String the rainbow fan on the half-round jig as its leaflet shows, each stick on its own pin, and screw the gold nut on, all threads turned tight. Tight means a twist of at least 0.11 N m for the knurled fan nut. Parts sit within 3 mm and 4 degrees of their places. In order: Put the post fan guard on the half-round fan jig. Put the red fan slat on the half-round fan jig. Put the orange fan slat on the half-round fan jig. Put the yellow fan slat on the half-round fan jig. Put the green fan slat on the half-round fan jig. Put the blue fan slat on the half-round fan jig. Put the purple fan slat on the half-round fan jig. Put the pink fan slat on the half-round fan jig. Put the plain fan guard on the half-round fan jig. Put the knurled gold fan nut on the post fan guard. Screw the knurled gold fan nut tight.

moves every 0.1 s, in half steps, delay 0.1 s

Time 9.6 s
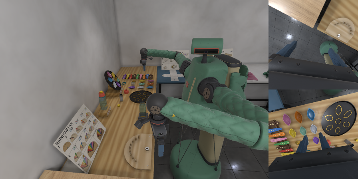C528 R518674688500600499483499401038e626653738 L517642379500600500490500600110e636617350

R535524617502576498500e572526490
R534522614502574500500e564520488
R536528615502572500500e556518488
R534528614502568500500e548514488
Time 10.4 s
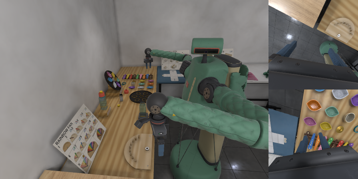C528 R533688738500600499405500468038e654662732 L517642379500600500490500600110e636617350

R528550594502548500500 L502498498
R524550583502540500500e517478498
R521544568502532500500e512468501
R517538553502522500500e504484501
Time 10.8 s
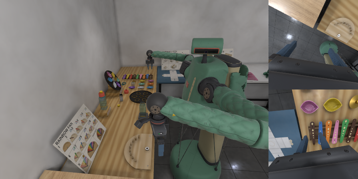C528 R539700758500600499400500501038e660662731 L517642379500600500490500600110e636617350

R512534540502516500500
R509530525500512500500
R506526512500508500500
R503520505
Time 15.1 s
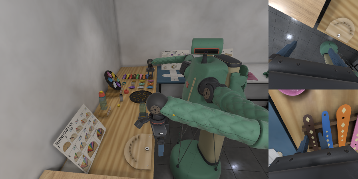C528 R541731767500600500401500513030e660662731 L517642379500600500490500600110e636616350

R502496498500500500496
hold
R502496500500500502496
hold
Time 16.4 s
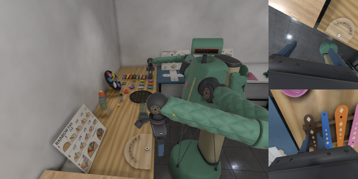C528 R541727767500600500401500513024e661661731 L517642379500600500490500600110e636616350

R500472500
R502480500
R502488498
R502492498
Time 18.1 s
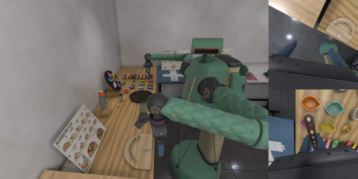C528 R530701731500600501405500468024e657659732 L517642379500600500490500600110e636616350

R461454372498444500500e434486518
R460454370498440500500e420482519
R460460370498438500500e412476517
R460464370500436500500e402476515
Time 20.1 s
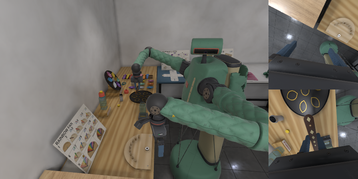C528 R495683586500600500599500489024e534625709 L517642378500600500490500600110e637618350

R518492365498422502500
R520490365498422502500
R519492363500422500500e403492365
R514494366500426500500e415492366
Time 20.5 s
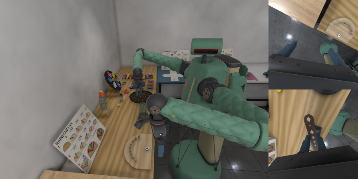C528 R498682556500600500588500547024e511621684 L517642378500600500490500600110e637618350

R510502363498426500500e422504355
R506508364498426500500e432510357
R502516365498428502500e441518353
R497524366498430502500e450526358
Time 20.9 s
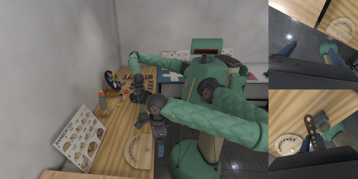C528 R499683525500600501550499587024e494620655 L517642378500600500490500600110e637618350

R493530367498434500500e459532355
R489532368500434500500
R486536370500436502500
R486540370498440502500
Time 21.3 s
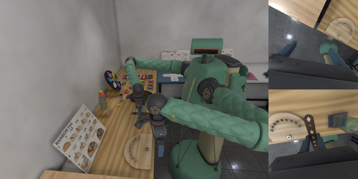C528 R497691495501600501500499600024e485625624 L517642378500600500490500600110e637617350

R485540374498444502500
R484542373498446502500e501534369
R481544375498448502500
R482542379498452502500
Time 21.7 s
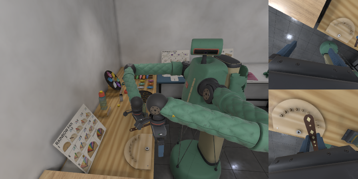C528 R494700467501600501459500591024e482632595 L517642378500600500490500600110e637617350

R483542385500458502500
R484538400500466502500
R484532416498472502500
R487528431498478502500
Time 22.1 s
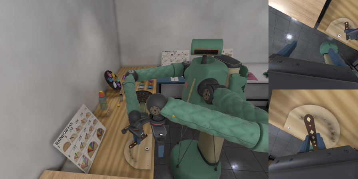C528 R491709442501600501433500574024e486639571 L517642378500600500490500600110e637617350

R489524450498486502500
R490520461500488502500
R494520474500492502500
R497522485500496502500
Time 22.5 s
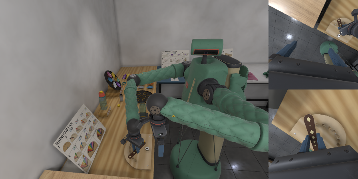C528 R488715431500600500425500566024e490644558 L517642378500600500490500600110e637617350

R499520496
R500516502
R499510504
R501508504
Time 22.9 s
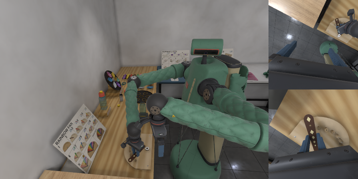C528 R488720429500600500424500565024e491646555 L517642378500600500490500600110e637617350

R502504502
R502502502
hold
hold
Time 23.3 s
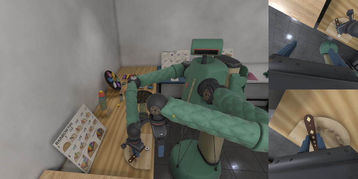C528 R488722429500600500424500565024e491647555 L517642378500600500490500600110e637617350

hold
hold
hold
R503496505
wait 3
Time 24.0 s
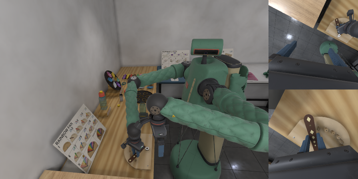C528 R488722430500600500424500565024e491647556 L517642378500600500490500600110e637617350

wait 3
R506498508
R512500511
R517502514
R523504515
R521506515
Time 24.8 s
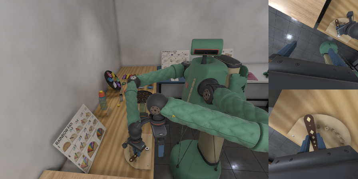C528 R490722432500600500424500565024e490647557 L517642378500600500490500600110e637617350

R514508511
R507512506500500498500
R503514503
R502512502
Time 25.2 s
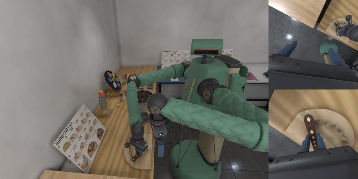C528 R493725433500600500424500565024e490649559 L517642378500600500490500600110e637617350

R502510502
R502506502
R502504502
R502502502
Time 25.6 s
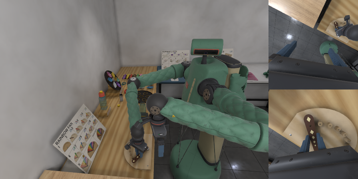C528 R493728433501600500424500565024e490650558 L517642378500600500490500600110e637617350

R502502502
R502502502
R502502502
R502502502
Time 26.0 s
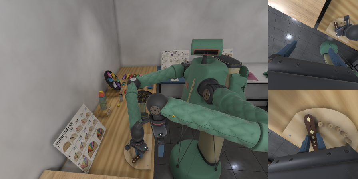C528 R493729433500600500424500565024e490651558 L517642378500600500490500600110e637617350

R502502502
hold
hold
R502500502500500500514
hold
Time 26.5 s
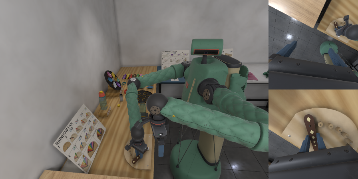C528 R493730433500600500424500565024e490651558 L517642378500600500490500600110e637617350

hold
hold
hold
hold
R502482502
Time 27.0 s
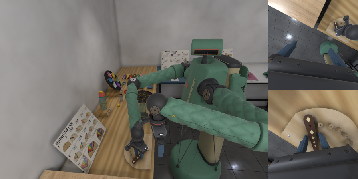C528 R493730433500600500424500565038e490652558 L517642378500600500490500600110e637617350

R502468502
R502462502
R500462508500502502500
R498464526500508500500
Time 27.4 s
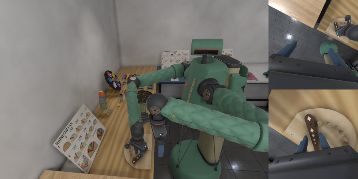C528 R493725433500600500424500565038e490649559 L517642378500600500490500600110e637617350

R496466546500514500500
R490466574500520500500
R486462599500528500500
R483460621500538500500
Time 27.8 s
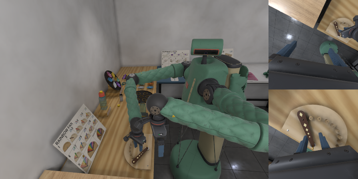C528 R492718443500600500431500573038e486644569 L517642378500600500490500600110e637616350

R482458635500546500500
R480460641500552498500
R481464639500554498500
R480466641500558500500
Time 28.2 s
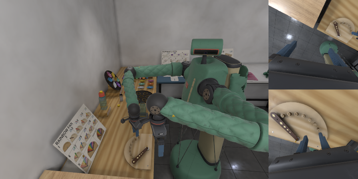C528 R488710471500600499459500591038e482639597 L517642378500600500490500600110e637617350

R480468645500562500500e508480629
R480472643500564498500e516480631
R481474645502568498500
R483480648502572498500
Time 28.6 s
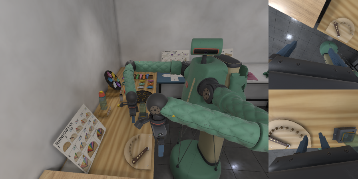C528 R484704501500600499503501600038e484633628 L517642378500600500490500600110e637617350

R483484646500574498500
R485490646500576500500e547494628
R488494645502576500500
R488498643502576498500
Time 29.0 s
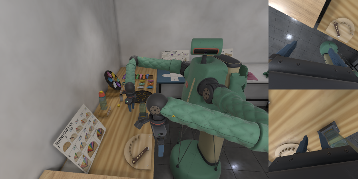C528 R480701533500600499556501583038e494631659 L517642379500600500490500600110e637618350

R488502643500578498500e568508618
R489506647500582500500e576508616
R490506643500580500500e579510604
R489508647500582500500e589514606
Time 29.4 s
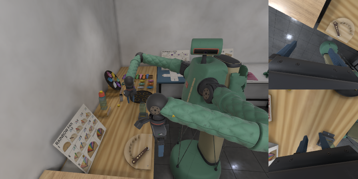C528 R478701564500600499593500538038e510632686 L517642378500600500490500600110e637618350

R489506647502584500500e589514594
R490502645502584500500e591514586
R490500643500584500500e596512581
R490498645500584500500e598510573
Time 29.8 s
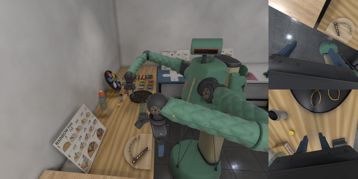C528 R476703596500600500597500475038e532635709 L517642378500600500490500600110e637618350

R492496646500584498500e596514565
R492490646502584500500e590510553
R492490644502582500500e588506547
R492488646500582500500
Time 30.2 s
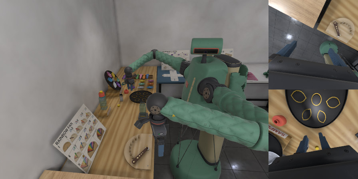C528 R474702628500600500563500422038e555637724 L517642378500600500490500600110e637618350

R491484648500582500500
R491486648502580500500
R492486644502578500500
R494488644500578500500
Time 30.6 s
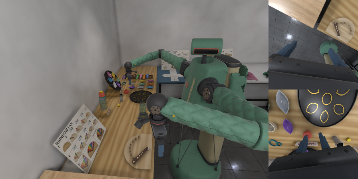C528 R472700660500600500506500400038e576640733 L517642379500600500490500600110e637618350

R494488644500576500500
R494492644502572500500
R493494642502570500500
R495500642502568500500
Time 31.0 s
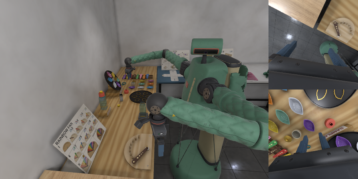C528 R471698692500600499450499414038e590642736 L517642379500600500490500600110e637618350

R495504640502564500500
R497510641500562500500
R496518643500562500500
R495524640502556500500
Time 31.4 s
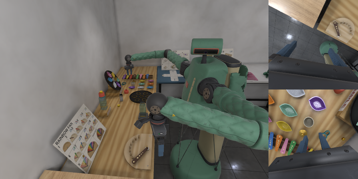C528 R470699723500600499414500449038e596643737 L517642379500600500490500600110e636618350

R496528636502552500500
R498532627502546500500
R499534615502540500500
R497532596502532500500e466498494
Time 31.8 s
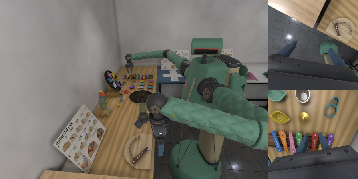C528 R470706753500600499401500487038e595644737 L517642379500600500490500600110e636618350

R498530582502526500500e465496492
R497526561502518500500e468498495
R498524547502514500500e470502495
R498522528502510500500e475502494
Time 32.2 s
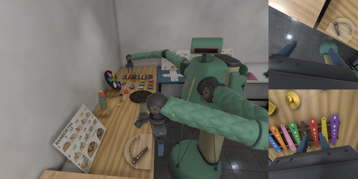C528 R470713772500600499400500508038e590643736 L517642379500600500490500600110e636618350

R500522516502506500500
R501520506
R502516500
R502512498
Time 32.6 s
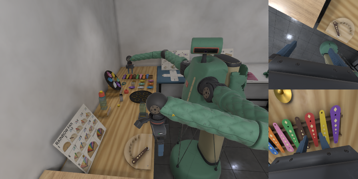C528 R470719777500600500401500514038e587644736 L517642379500600500490500600110e636618350

R500506498
R500502498
R500500498
R502498498
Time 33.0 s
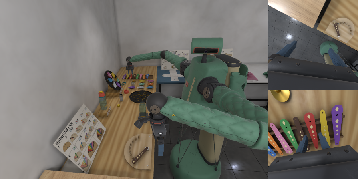C528 R470722777500600500401500513038e587644736 L517642379500600500490500600110e636618350

hold
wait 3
R501496496
R501496494
R501494494
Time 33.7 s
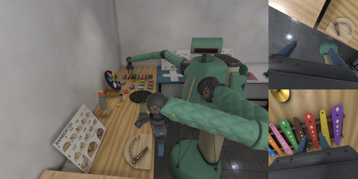C528 R470722777500600500401500513038e587644736 L517642379500600500490500600110e636618350

hold
hold
R502496498
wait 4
R503502497
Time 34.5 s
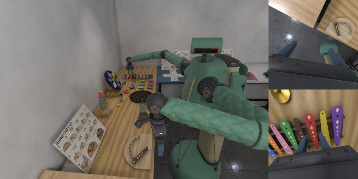C528 R469722776500600500401500513038e587644736 L517642379500600500490500600110e636618350

R501510496
R501516496
R502520498
R502520498
